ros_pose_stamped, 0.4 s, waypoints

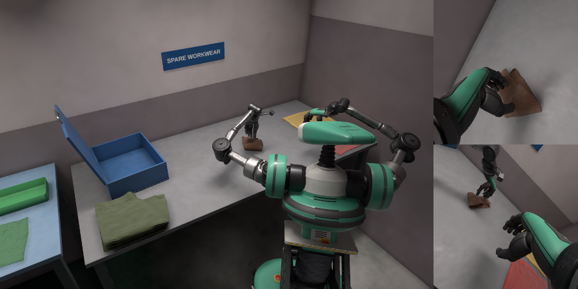R 552 37 203, 12 17 -98, 57 79 21, 48, tips 15 15 125, 21 79 126, 4 78 126, -13 79 121, -27 81 109. L 601 356 75, -23 -2 -97, -94 -24 23, 44, tips 15 -17 124, 21 -76 125, 4 -76 125, -12 -77 122, -28 -79 109. Base. Camera -898 207 1003, 81 21 -55, 22 -97 -4
right_pose: {position: {x: 0.5523, y: 0.0368, z: 0.2031}, orientation: {x: 0.304, y: 0.947, z: 0.101, w: 0.032}}
right_gripper: {position: 0.0481}
right_thumb: {thumb_x: 0.0149, thumb_y: 0.0155, thumb_z: 0.1246}
right_index: {index_x: 0.0212, index_y: 0.0788, index_z: 0.1256}
right_middle: {middle_x: 0.0042, middle_y: 0.0784, middle_z: 0.1257}
right_ring: {ring_x: -0.0128, ring_y: 0.0790, ring_z: 0.1214}
right_little: {little_x: -0.0274, little_y: 0.0812, little_z: 0.1095}
left_pose: {position: {x: 0.6009, y: 0.3556, z: 0.0752}, orientation: {x: 0.782, y: -0.612, z: -0.087, w: 0.079}}
left_gripper: {position: 0.0439}
left_thumb: {thumb_x: 0.0150, thumb_y: -0.0175, thumb_z: 0.1244}
left_index: {index_x: 0.0208, index_y: -0.0764, index_z: 0.1251}
left_middle: {middle_x: 0.0039, middle_y: -0.0764, middle_z: 0.1253}
left_ring: {ring_x: -0.0124, ring_y: -0.0770, ring_z: 0.1218}
left_little: {little_x: -0.0276, little_y: -0.0787, little_z: 0.1089}
base: {forward: 0.0000, left: 0.0000, turn_left: 0.000}

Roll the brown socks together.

right_pose: {position: {x: 0.5528, y: 0.0368, z: 0.2029}, orientation: {x: 0.304, y: 0.947, z: 0.101, w: 0.032}}
right_gripper: {position: 0.0479}
right_thumb: {thumb_x: 0.0148, thumb_y: 0.0151, thumb_z: 0.1247}
right_middle: {middle_x: 0.0043, middle_y: 0.0783, middle_z: 0.1257}
right_ring: {ring_x: -0.0130, ring_y: 0.0793, ring_z: 0.1212}
right_little: {little_x: -0.0274, little_y: 0.0814, little_z: 0.1095}
left_pose: {position: {x: 0.5730, y: 0.3501, z: 0.0983}, orientation: {x: 0.768, y: -0.640, z: 0.005, w: -0.029}}
left_gripper: {position: 0.0443}
left_thumb: {thumb_x: 0.0151, thumb_y: -0.0175, thumb_z: 0.1248}
left_index: {index_x: 0.0208, index_y: -0.0765, index_z: 0.1259}
left_middle: {middle_x: 0.0039, middle_y: -0.0764, middle_z: 0.1248}
left_ring: {ring_x: -0.0124, ring_y: -0.0772, ring_z: 0.1218}
left_little: {little_x: -0.0276, little_y: -0.0789, little_z: 0.1089}
base: {forward: -0.0001, left: -0.0001, turn_left: 0.000}
